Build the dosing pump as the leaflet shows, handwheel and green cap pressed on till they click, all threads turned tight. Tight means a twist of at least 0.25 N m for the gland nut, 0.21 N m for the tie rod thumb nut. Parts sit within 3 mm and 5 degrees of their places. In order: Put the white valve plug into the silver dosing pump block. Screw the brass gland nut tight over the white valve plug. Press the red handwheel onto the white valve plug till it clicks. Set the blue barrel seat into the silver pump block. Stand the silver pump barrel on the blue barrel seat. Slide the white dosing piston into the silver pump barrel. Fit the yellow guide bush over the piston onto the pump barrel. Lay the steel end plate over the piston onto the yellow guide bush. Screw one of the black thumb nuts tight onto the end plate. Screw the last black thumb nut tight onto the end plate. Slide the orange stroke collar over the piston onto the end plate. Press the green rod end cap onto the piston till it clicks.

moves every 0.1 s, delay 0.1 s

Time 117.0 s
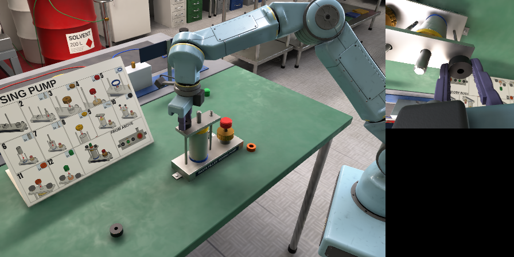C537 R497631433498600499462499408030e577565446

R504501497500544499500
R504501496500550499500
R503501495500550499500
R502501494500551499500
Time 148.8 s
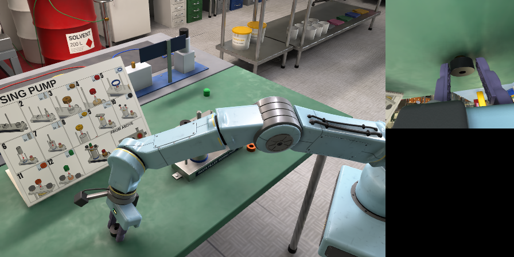C537 R450672375470593478558500419037e544602389

hold
hold
hold
hold
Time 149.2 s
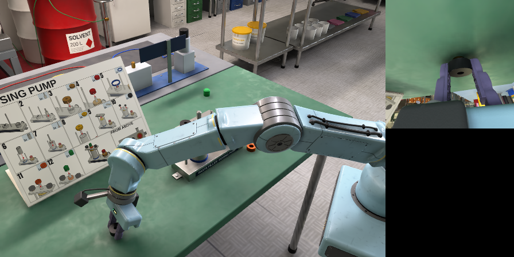C537 R450672375470593478558500419029e544602389

R500500500500500500490
hold
hold
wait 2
R500484500
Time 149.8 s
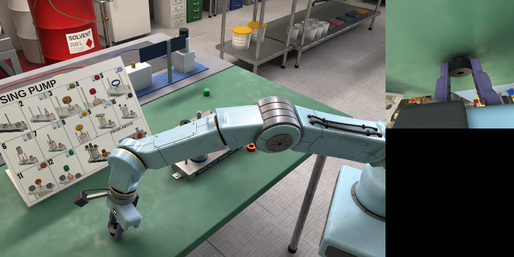C537 R450672375470593478558500419029e544602389

R501466501500498500500
R506450506500492500500
R511445514500484500500
R519449522500474500500
